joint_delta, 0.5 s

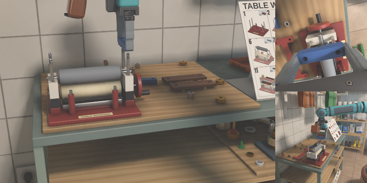R joints -24 16 82 0 82 -60, 752 309 950, 0 0 -100, -99 10 0, 83. Camera -106 592 1149, 88 -32 -35, -35 -94 -1

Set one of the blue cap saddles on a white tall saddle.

R500502506502496494494
